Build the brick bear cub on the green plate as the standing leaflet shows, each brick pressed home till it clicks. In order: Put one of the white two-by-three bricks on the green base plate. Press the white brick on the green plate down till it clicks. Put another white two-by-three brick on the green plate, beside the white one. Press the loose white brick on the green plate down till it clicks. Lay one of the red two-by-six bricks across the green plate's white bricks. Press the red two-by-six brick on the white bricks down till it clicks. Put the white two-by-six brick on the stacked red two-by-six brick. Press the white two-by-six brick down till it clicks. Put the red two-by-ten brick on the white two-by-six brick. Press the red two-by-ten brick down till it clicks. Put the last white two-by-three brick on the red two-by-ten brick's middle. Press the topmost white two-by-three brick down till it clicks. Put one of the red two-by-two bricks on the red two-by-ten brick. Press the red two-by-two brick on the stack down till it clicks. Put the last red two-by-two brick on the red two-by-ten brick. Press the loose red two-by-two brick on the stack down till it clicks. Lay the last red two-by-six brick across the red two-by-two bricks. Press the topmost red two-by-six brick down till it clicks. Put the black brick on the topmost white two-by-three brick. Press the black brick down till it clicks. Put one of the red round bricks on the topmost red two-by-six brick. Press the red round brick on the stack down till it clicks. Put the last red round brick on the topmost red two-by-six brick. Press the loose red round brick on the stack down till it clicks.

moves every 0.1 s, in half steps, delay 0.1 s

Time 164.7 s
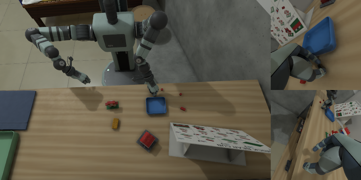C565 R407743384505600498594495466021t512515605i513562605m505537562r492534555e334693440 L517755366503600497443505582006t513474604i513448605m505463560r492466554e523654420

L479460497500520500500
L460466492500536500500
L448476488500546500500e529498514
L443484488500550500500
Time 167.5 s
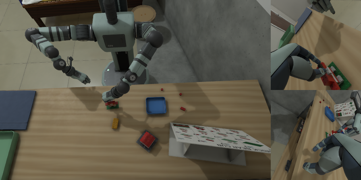C565 R407743384505600498594495466021t512515605i513562605m505537562r492534555e334693440 L450739350496600500600504508006t513474605i513448605m505463560r492466553e518669404

hold
hold
L504500502
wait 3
L505500507499496502500
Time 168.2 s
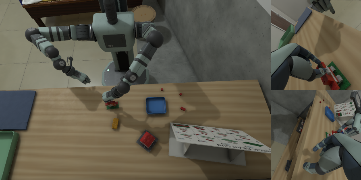C565 R407743384505600498594495466021t512515605i513562605m505537562r492534555e334693440 L451739350496600500600504508006t513474605i513448605m505463560r492466553e518669404

L509502509499494502500
L510508507
L505512503500498500500
L503510499
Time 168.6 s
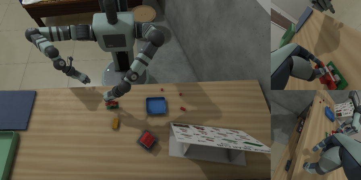C565 R407743384505600498594495466021t512515605i513562605m505537562r492534555e334693440 L452740351495600499599505511006t513474605i513448605m505463560r492466553e520669405

L501506498
hold
L502500501
L502500501
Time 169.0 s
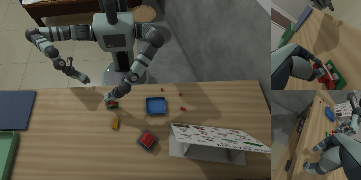C565 R407743384505600498594495466021t512515605i513562605m505537562r492534555e334693440 L452742350495600499599505511006t513474605i513448605m505463560r492466553e519670404

hold
hold
L503500504
hold
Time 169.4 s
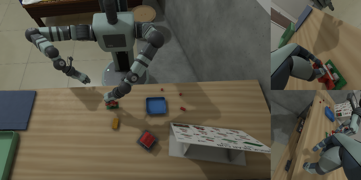C565 R407743384505600498594495466021t512515605i513562605m505537562r492534555e334693440 L452742350495600499599505511006t513474605i513448605m505463560r492466553e519670404

hold
L500498500
L497498501
L501498503
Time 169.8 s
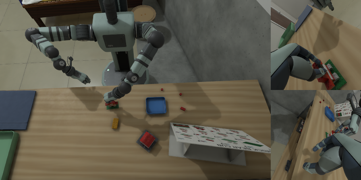C565 R407743384505600498594495466021t512515605i513562605m505537562r492534555e334693440 L452742350495600499599505511006t513474605i513448605m505463560r492466553e519670404

L505498503
L504500502
L499500502
L499500502
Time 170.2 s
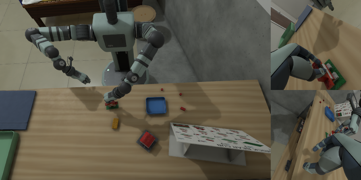C565 R407743384505600498594495466021t512515605i513562605m505537562r492534555e334693440 L452742350495600499599505511006t513474605i513448605m505463560r492466553e519670404

L504500502
hold
hold
Lt500498499
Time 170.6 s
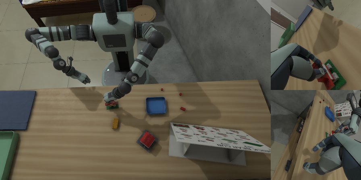C565 R407743384505600498594495466021t512515605i513562605m505537562r492534555e334693440 L452742350495600499599505511006t513474605i513448605m505463560r492466553e519670404

hold
hold
Lt500499500i500501500
L501498503t500501500i500499500
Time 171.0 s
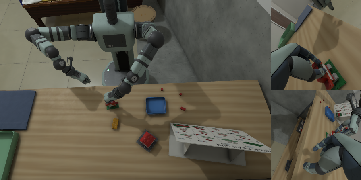C565 R407743384505600498594495466021t512515605i513562605m505537562r492534555e334693440 L452742350495600499599505511006t513474604i513448605m505463560r492466553e519670404

hold
L501496503t500501500i500499500
L502494501t500502500i500498500
L501490503t500504500i500496500
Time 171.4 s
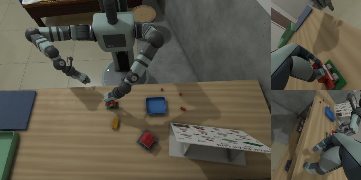C565 R407743384505600498594495466021t512515605i513562605m505537562r492534555e334693440 L452742350495600499599505511007t513475604i513447605m505463560r492466553e519670404

L495486502505500494500t500507500i500493500m500500501r500500501
L486486498510500489500t500508500i499492500
L472492493511500487500m500500502r500500502
L463498493510500489500i500497500
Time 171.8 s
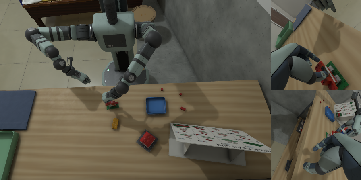C565 R407743384505600498594495466021t512515605i513562605m505537562r492534555e334693440 L450740349500600504599499511018t512482604i513439605m505463561r492466554e516670404

L475500497
hold
L504498502
hold
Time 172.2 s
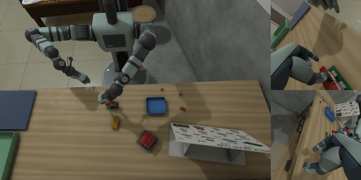C565 R407743384505600498594495466021t512515605i513562605m505537562r492534555e334693440 L446740348504600507599495511021t512484604i513438605m505463562r492466555e509672402

hold
L502502501
L503506499
L504510500
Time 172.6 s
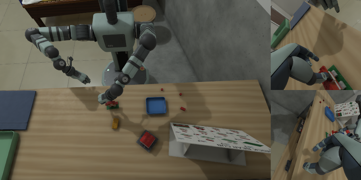C565 R407743384505600498594495466021t512515605i513562605m505537562r492534555e334693440 L446740348504600507599495511021t512484604i513438605m505463562r492466555e509672402

L504512502
L503514504
L505516504
L505518504
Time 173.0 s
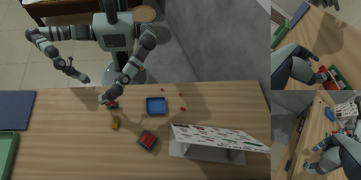C565 R407743384505600498594495466021t512515605i513562605m505537562r492534555e334693440 L446741348504600507599495511021t512484604i513438605m505463562r492466555e509672401

hold
Lt501500501
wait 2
L504512502
L502508501
